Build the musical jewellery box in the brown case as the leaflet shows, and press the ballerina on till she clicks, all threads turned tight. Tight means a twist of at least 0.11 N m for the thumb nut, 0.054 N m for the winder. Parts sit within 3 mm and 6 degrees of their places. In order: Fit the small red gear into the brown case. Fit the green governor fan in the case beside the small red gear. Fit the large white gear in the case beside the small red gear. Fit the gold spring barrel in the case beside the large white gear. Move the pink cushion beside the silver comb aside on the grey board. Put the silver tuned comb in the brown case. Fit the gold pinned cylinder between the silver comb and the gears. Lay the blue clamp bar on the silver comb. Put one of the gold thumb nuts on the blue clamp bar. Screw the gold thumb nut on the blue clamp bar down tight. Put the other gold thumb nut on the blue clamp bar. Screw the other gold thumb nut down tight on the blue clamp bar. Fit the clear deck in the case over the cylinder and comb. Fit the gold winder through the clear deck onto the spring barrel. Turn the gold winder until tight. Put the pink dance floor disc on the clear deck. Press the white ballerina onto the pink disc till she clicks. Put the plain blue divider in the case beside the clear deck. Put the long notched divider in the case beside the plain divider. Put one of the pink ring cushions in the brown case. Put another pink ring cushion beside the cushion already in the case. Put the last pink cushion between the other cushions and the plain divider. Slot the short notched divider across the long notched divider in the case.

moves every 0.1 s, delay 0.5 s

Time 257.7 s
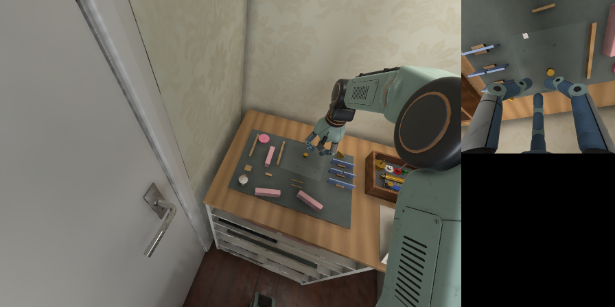C555 R580651363502600504452498588024t500480647i517510646m483510647e566541289

hold
hold
R500506499499500501500
R500513499497500501500
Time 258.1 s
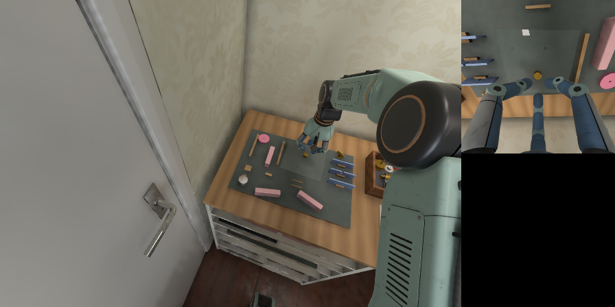C555 R575653366502600504441498581024t500480647i517510646m483510647e564544291

R500520499496500502500
R500524499497500502500
R500520499
R500513499
R500506500
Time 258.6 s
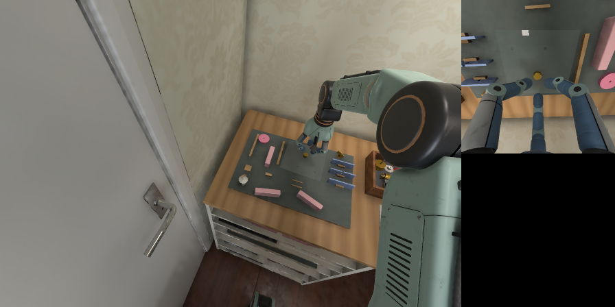C555 R575655366501600503442498581024t500480647i517510646m483510647e564546293

hold
hold
Rt500505500i496498500m505497500
hold
